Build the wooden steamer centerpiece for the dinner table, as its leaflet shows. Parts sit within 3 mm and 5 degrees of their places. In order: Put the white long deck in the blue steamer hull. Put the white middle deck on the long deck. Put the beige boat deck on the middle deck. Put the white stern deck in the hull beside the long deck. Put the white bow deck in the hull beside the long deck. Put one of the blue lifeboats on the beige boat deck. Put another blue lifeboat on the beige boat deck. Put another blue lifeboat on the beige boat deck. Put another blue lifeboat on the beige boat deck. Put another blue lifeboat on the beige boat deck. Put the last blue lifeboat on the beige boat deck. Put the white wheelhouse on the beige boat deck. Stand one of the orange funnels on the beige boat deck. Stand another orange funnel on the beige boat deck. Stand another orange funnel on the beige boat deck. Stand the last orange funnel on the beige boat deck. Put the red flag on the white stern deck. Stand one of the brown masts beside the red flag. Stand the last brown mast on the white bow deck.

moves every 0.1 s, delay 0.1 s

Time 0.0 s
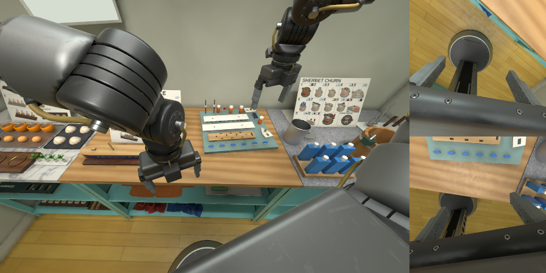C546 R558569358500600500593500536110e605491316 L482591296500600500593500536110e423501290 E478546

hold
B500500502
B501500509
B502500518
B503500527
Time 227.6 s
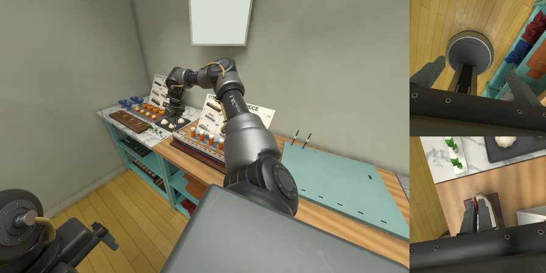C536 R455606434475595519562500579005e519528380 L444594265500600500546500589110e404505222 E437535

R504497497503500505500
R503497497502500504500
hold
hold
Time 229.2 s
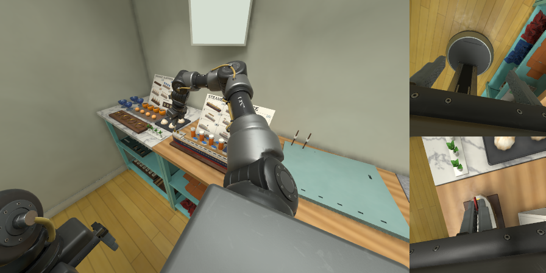C536 R456607433469592525562500578005e528531381 L444594265500600500546500589110e404505222 E437535

R500507500
R500508501
R500506500
R501506500
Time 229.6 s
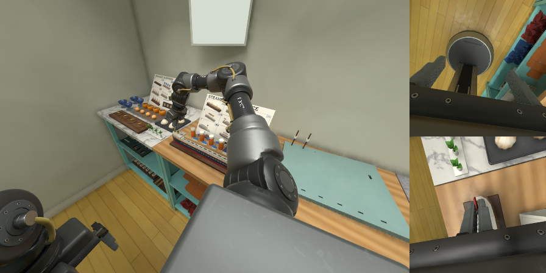C536 R456609433469592525562500578005e528531382 L444594265500600500546500589110e404505222 E437535

R501506500
R500501501500500500500
R500501501499500499500
hold
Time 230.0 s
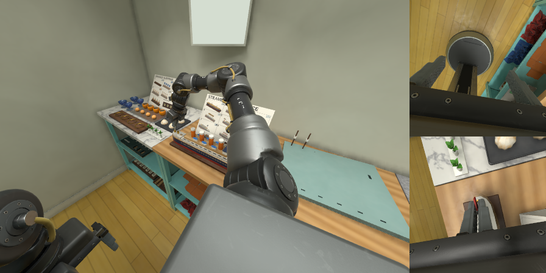C536 R456609433468592525562500578005e528532382 L444594266500600500546500589110e404505223 E437535

hold
hold
hold
R501501500
R501501500499499498500
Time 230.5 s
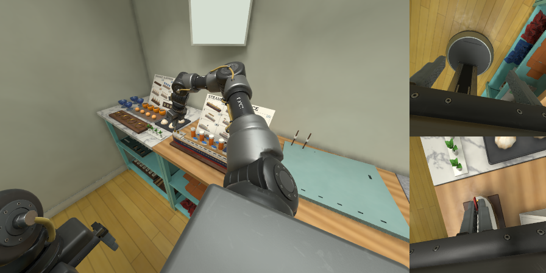C536 R456609433469592524562500578005e527531382 L444594266500600500546500589110e404505222 E437535

R500500501497499495500
R499500501495499494500
R499500501495499493500
R499499500495498494500
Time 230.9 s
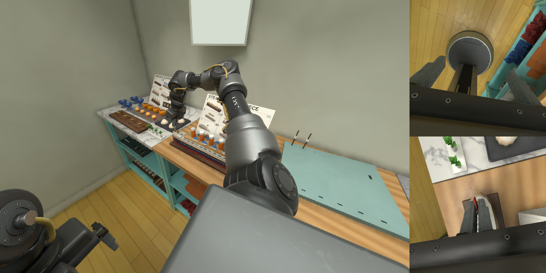C536 R456609434474595519561500579005e522530381 L444594265500600500546500589110e404505222 E437535

R499498500496499494500
R499497501496499494500
R499495500496499495500
R499494500498499497500
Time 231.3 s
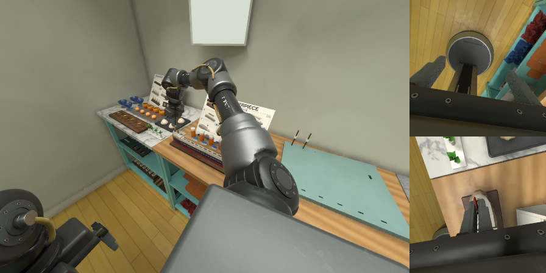C536 R455608434483598513560500580005e511529379 L444594265500600500546500589110e404505222 E437535

R499493500
R500494500
hold
hold
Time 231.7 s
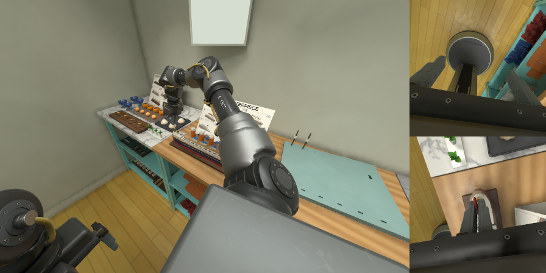C536 R455606434484598511559500581005e507527378 L444594265500600500546500589110e404505222 E437535

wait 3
R500499499500501500500
hold
R499500500500502500500
R499500501500502500500
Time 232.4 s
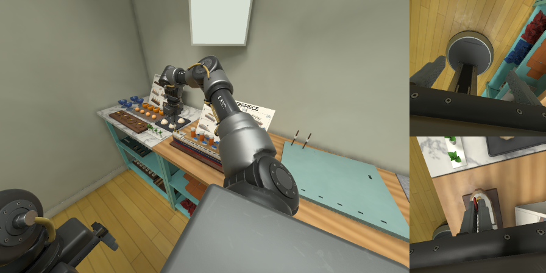C536 R455606434484598512560500580005e507527378 L444594265500600500546500589110e404505222 E437535

R499500500500502500500
R500500500500502500500
R500501500501502500500
R500501500501502500500
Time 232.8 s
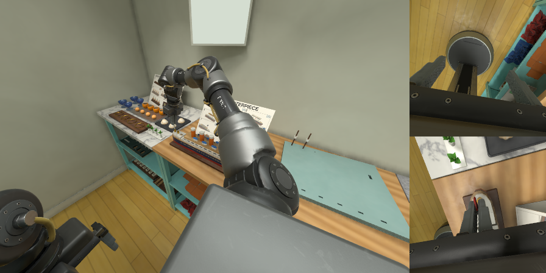C536 R455606434485598512562500578005e506528378 L444594265500600500546500589110e404505222 E437535

R500501500
R500502500
R500504500
R500505499
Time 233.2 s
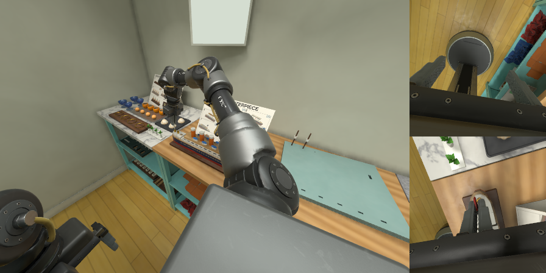C536 R455607434485598513564500577005e507528378 L444594265500600500546500589110e404505222 E437535

R500505499
R499505499
R498505500
R498505500
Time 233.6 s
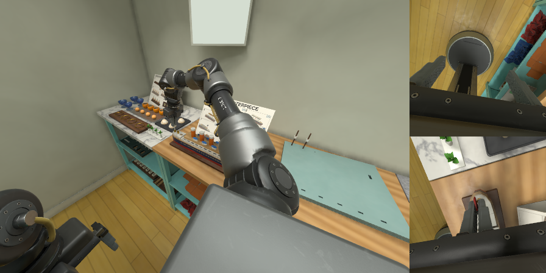C536 R454609434485598513564500577005e507529379 L444594265500600500546500589110e404505222 E437535

R499504500
R500503500
R500502500
hold
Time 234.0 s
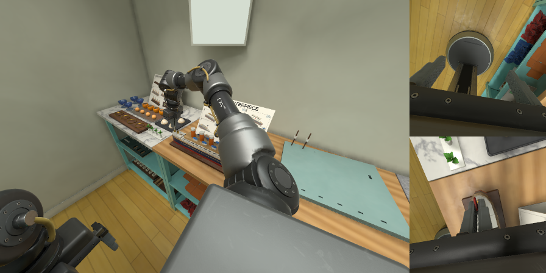C536 R454611434485598513564500577005e507530379 L444594265500600500546500589110e404505222 E437535

hold
R500501500500500500513
hold
hold
hold
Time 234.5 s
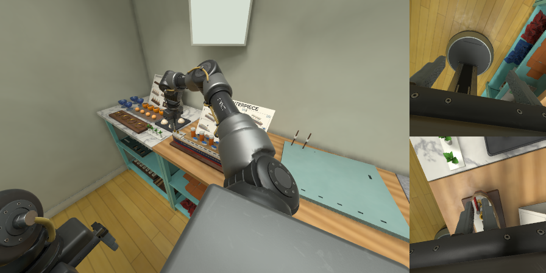C536 R454611434485598513564500577018e507530379 L444594265500600500546500589110e404505222 E437535

R500497500
R500490499
R500482499
R500478499
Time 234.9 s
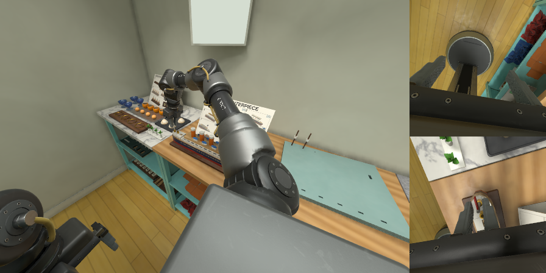C536 R454609434485598513564500577018e507529379 L444594265500600500546500589110e404505222 E437535

R501474500500500500506
R504464499
R509454499
R519450497
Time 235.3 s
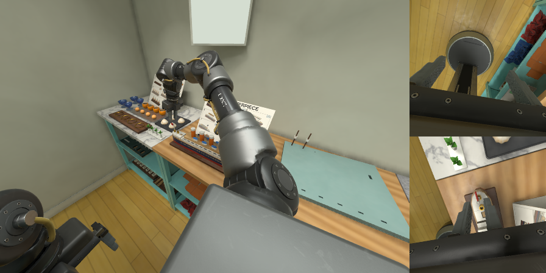C536 R455596434485598513564500577024e507524376 L444594265500600500546500589110e404505222 E437535

R529453496
R540460495499499500500
R548469495e540476492
R553478494500498499500e546476490
